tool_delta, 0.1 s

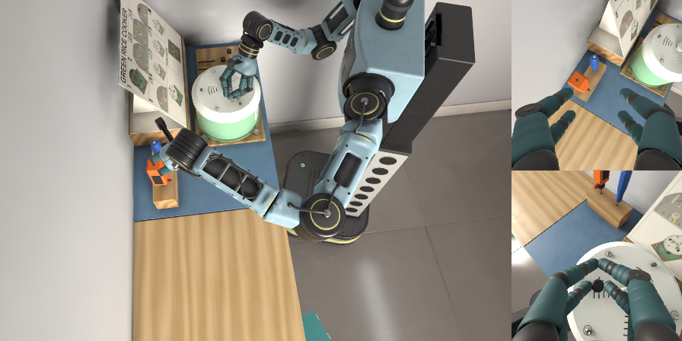R -56 975 734, -35 81 -47, -80 0 60, 0, tips 19 -4 131, 19 9 131, -19 17 131, -19 -14 131. L -195 870 456, -30 87 40, 79 0 61, 63, tips 19 39 131, 19 -40 131, -19 -39 131, -19 40 131. Base. Camera 1971, 2 90 43, 100 -2 0

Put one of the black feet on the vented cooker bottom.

R508477506501500501500t500502499i500497499m500496499r500505498 L500500500500500500499i500500500m500500500r500500500 B500500500
